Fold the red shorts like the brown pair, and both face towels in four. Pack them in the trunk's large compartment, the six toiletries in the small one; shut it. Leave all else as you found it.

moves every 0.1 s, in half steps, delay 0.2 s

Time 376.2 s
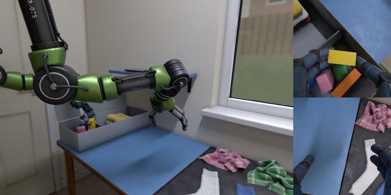C513 R522568422529590533590486459109t500436645i512563647m488563646e438520374 L425588480545589501501501400044t500530645i512469647m488469646e338521439

L497554497
L498530499
hold
hold
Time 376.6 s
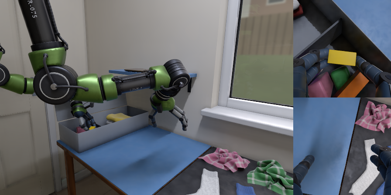C513 R522568422529590533590486459109t500436645i512563647m488563646e438520374 L425598480546589501500501400044t500530645i512469647m488469646e339521441

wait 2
L497502500
L497504500500498500500
L497508500
L497510500
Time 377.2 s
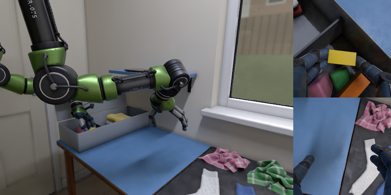C513 R522568422529590533590486459109t500436645i512563647m488563646e438520374 L425599480546589501500501400044t500530645i512469647m488469646e339521441

L497510500
L498510499
L498510499
L498510499
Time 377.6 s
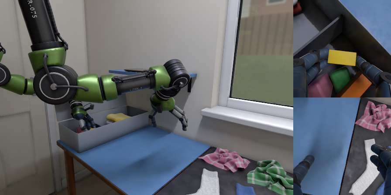C513 R522568422529590533590486459109t500436645i512563647m488563646e438520374 L425600480546589502501501400044t500530645i512469647m488469646e340521441

L498498499
hold
hold
hold
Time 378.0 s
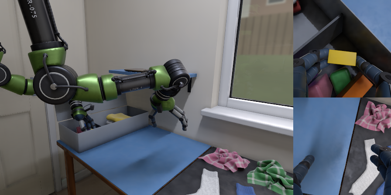C513 R522568422529590533590486459109t500436645i512563647m488563646e438520374 L425601480546589502501502400044t500530645i512469646m488469646e340521442

hold
hold
Lt500488498
L497500500t500494499i500505499m500505499
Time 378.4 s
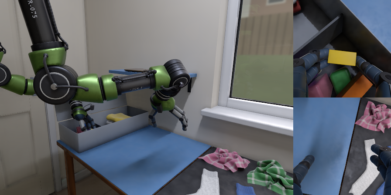C513 R522568422529590533590486459109t500436645i512563647m488563646e438520374 L425601480546589502501501400044t500530645i512469646m488469646e340521442

L497500500t500501500i500499500m500499500
Lt500501500i500498500m500498500
Lt500502500i500497500m500497500
Lt500503500i500496500m500496500
Lt500506500i500494500m500494500
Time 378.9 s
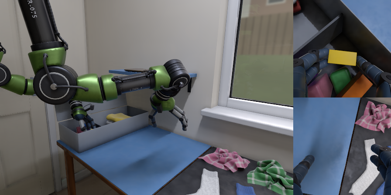C513 R522568422529590533590486459109t500436645i512563647m488563646e438520374 L425601480546589502501501400049t500533645i512467646m488467646e340521442

Lt500506500m500496500
Lt500504500i500497500m500497500
hold
hold
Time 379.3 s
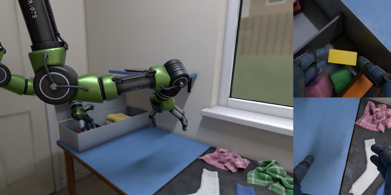C513 R522568422529590533590486459109t500436645i512563647m488563646e438520374 L425601480546589502501501400059t500539645i512462646m488462646e340521442

L498482499
L498458499
L498432499
L497416497
L498404499
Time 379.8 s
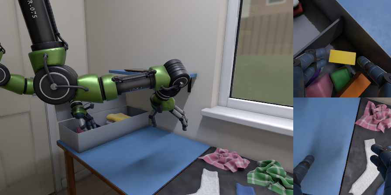C513 R522568422529590533590486459109t500436645i512563647m488563646e438520374 L425598480546589502501501400060t500539645i512462646m488462646e339521441

L498400499500498500500t500499500i500501500m500501500
L497396503501492498500t500497500i500502500m500502500
L498392509505482497500t500494500i500505500m500505500
L499388520507474495500t500498500i500502500m500502500
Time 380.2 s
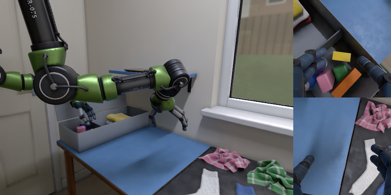C513 R522568422529590533590486459109t500436645i512563647m488563646e438520374 L425583480546589502502502400059t500539645i512462646m488462646e337521439

L498386532509470495500
L499386546511468493500t500501500i500501500m500501500
L499386556512466492500t500499500
L498388563512466492500t500497500i500502500m500502500
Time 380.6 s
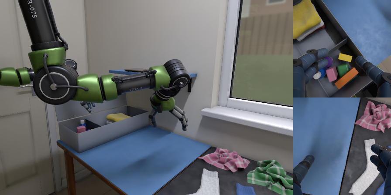C513 R522568422529590533590486459109t500436645i512563647m488563646e438520374 L425564485547587513517506402053t500536645i512465646m488465646e333520435

L494392567512464492500t500493499i500505499m500505499
L489398571509466489500t500498500i500502500m500502500
L484402574504470485500t500494499i500506499m500506499
L474404580502474481500t500499500i500501500m500501500
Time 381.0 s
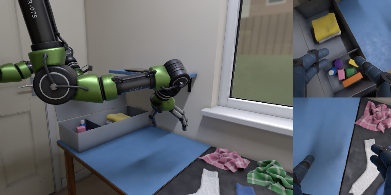C513 R522568422529590533590486459109t500436645i512563647m488563646e438520374 L424547496546584527536511407045t500531645i512469646m488469646e335521436

L467406586499476479500t500500501m500500501
L459410593498478477500i500500501m500500501
L454416599496478476500t500500501i500500501m500500501
L451426602496480476500t500498499i500501500m500502499
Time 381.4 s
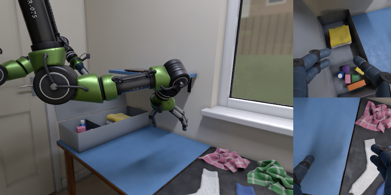C513 R522568422529590533590486459109t500436645i512563647m488563646e438520374 L420532509551579534549506413044t500531646i512470646m488469647e339521439

L451438602496480476500t500493498i500505499m500505499
L454454599496478476500t500497500i500502500m500502500
L455472594495476478500t500494499i500505499m500505499
L460490591490474477500t500500501i500501500m500501500
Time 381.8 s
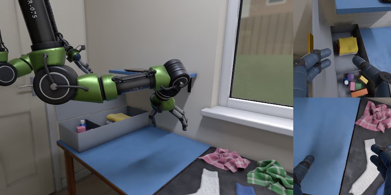C513 R522568422529590533590486459109t500436645i512563647m488563646e438520374 L412521525557573538558497419037t500526644i512473646m488473646e343521446

L462506588486472476500t500501500i500500501m500500501
L474522577485474480500i500500501m500500501
L488536560487478484500
L507550539492484488500
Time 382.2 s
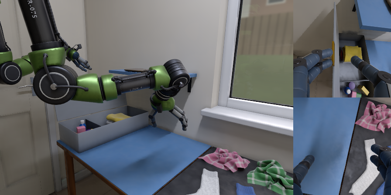C513 R522568422529590533590486459109t500436645i512563647m488563646e438520374 L407520537560568541567486427036t500526645i512473646m488473646e343521450

L521568522
L522564508
L514542501500498500500
L506518499
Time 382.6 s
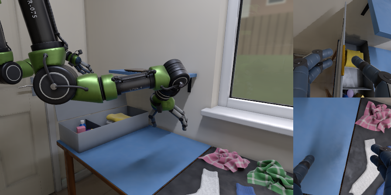C513 R522568422529590533590486459109t500436645i512563647m488563646e438520374 L408529544561567543571478434036t500527645i512474647m488474647e343521451

L501506498
hold
hold
Li500501500m500501500
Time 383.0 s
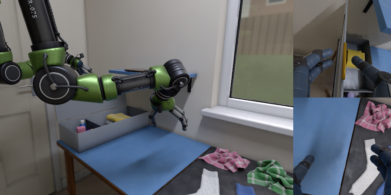C513 R522568422529590533590486459109t500436645i512563647m488563646e438520374 L409533544560567543572478434036t500527645i512474647m488474647e343521450

L501494496
L502492494501500498500t500496499i500504499m500504499
Lt500496501i500505500m500505500
Li500505500m500505500
Lt500497501i500504500m500504500
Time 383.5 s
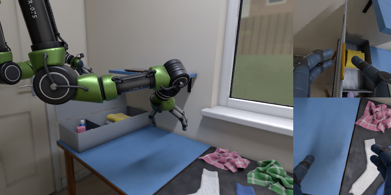C513 R522568422529590533590486459109t500436645i512563647m488563646e438520374 L410532544560567544572478434032t500526645i512476646m488476646e343521450

Lt500495500i500505500m500505500
Lt500494500i500505500m500505500
Lt500495500i500505500m500505500
Lt500495500i500505500m500505500
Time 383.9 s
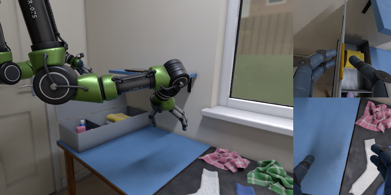C513 R522568422529590533590486459109t500436645i512563647m488563646e438520374 L410532544561566544572478434021t500520646i512482647m488482647e343521450

Lt500495500i500505500m500505500
Lt500495500i500505500m500505500
Lt500495500i500505500m500505500
Lt500495500i500505500m500505500
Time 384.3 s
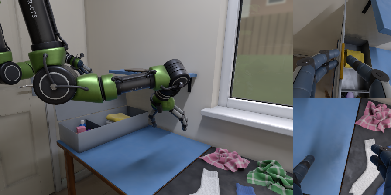C513 R522568422529590533590486459109t500436645i512563647m488563646e438520374 L410532544561566544572478434009t500514646i512488647m488488647e343521450

Lt500495500i500505500m500505500
Lt500499500i500505500m500501500
Lt500497499i500502499m500502499
Lt500494497i500504498m500505498
Lt500490496i500506497m500507497
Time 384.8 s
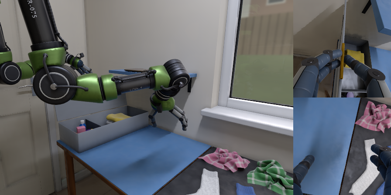C513 R522568422529590533590486459109t500436645i512563647m488563646e438520374 L410532544561566544572478434001t500510646i512492647m488491647e343521450

Lt500490495i500506497m500507497
Li500507497m500508497
Lt500491496
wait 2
L505496491502498504500
L511496483507498508500
L519494477510500510500
L523492472513500513500
L527492470514500514500
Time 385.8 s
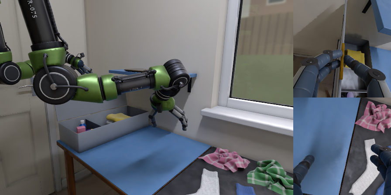C513 R522568422529590533590486459109t500436645i512563647m488563646e438520374 L411532543559567545573481434001t500510645i512492647m488491647e343521449

L529492467514500514500
L532494464516500515500
L534496461517500517500
L535498459519500518500
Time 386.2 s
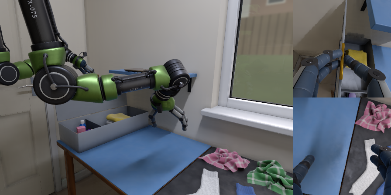C513 R522568422529590533590486459109t500436645i512563647m488563646e438520374 L416531539553568550574491433001t500510645i512492647m488491647e342521446

L540498457518500519500
L541502456519500521500
L542504454519500521500
L543508453521502522500
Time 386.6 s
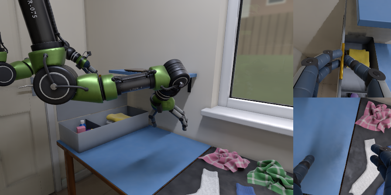C513 R522568422529590533590486459109t500436645i512563647m488563646e438520374 L422531533546568557574506433001t500510645i512492647m488491647e341521443

L545510451521502522500
L546514452522500523500
L547516451522500523500
L546520450521500522500
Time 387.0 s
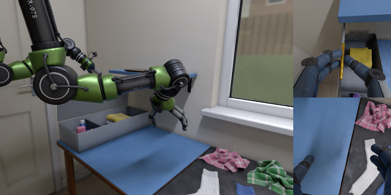C513 R522568422529590533590486459109t500436645i512563647m488563646e438520374 L428532527539567563573520434001t500510645i512492647m488491647e341521442

L546524450521502519500
L545528451519502518500
L545532451519500518500
L543534453518500519500
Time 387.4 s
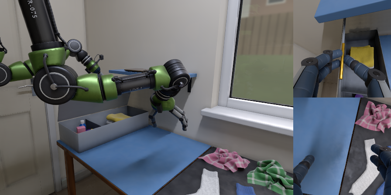C513 R522568422529590533590486459109t500436645i512563647m488563646e438520374 L436535520530564571569536438001t500510645i512492647m488491647e341521443

L543538453518500519500
L542542454518500519500
L541544456518500519500
L538548459518500519500
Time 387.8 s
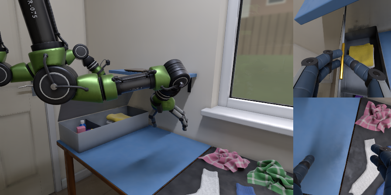C513 R522568422529590533590486459109t500436645i512563647m488563646e438520374 L444541512523558578564551443001t500510645i512492646m488491647e344521444

L537550460518502519500
L535552464519502518500
L532554464519502518500
L529556467517500517500
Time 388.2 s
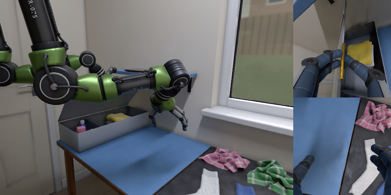C513 R522568422529590533590486459109t500436645i512563647m488563646e438520374 L450547507518553583558562448001t500510646i512493646m488491647e348521445

L527558470516500518500
L524558473516500518500
L522560476516500518500i500504498m500509496
L518558478515500517500
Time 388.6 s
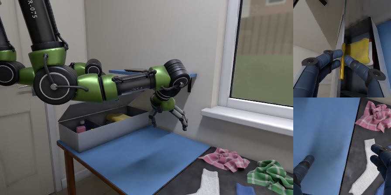C513 R522568422529590533590486459109t500436645i512563647m488563646e438520374 L456557501512545588550574455001t500511646i512493646m488491647e356520445

L516558480515500517500
L514558483513500516500
L511556486514500514500
L507554488513500513500
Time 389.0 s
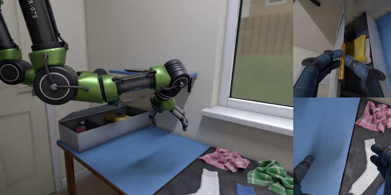C513 R522568422529590533590486459109t500436645i512563647m488563646e438520374 L460566498508538592542582462002t500511646i512493646m488491647e363518445

L506552489513500513500
L503550493510500513500
L502548494510500513500
L501546496510500510500
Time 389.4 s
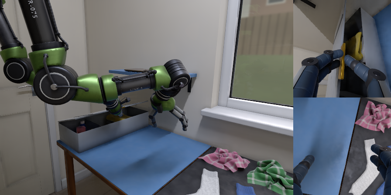C513 R522568422529590533590486459109t500436645i512563647m488563646e438520374 L462574496505532595535588469002t500511646i512494646m488491647e371516444

L500542497510500510500
L498538499508500509500i500502499
L497532500507498508500
L496522502
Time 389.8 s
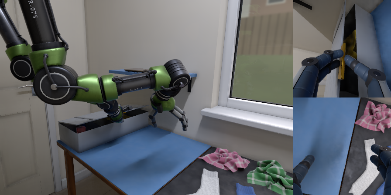C513 R522568422529590533590486459109t500436645i512563647m488563646e438520374 L463581495504526596529592474002t500511646i512494646m488490647e378514444

hold
L493506502
hold
hold
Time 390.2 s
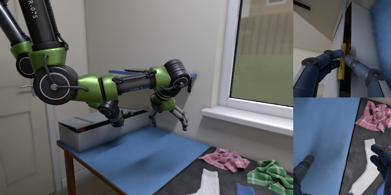C513 R522568422529590533590486459109t500436645i512563647m488563646e438520374 L464584495502524597527593476002t500511646i512494645m488490647e382512443

hold
L492500504500500500500
L491504505
L489508507500500503500i500501500
L489512507
L491514508500498503500
